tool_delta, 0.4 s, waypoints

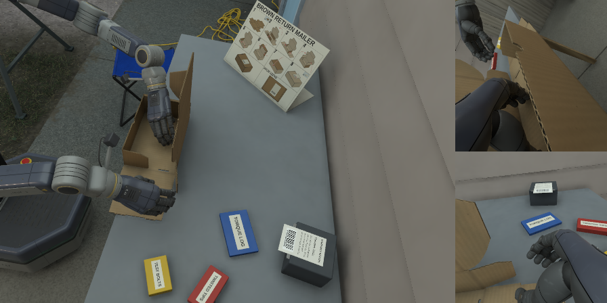R -62 766 471, 35 75 57, 87 -5 -48, 48, tips 15 15 125, 21 78 125, 4 78 125, -12 79 122, -28 81 109. L -73 830 728, 45 89 -8, 11 4 99, 89, tips 9 6 124, 16 -98 125, 4 -98 125, -12 -98 122, -28 -99 105. Base. Camera 1663, 12 77 62, 99 -15 0

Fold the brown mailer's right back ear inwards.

R509571521506527501501t500500500i500501500m500500500r500500500 L508502512499502501499t506499501i505502501m500500500r500500500l500501500 B500500500
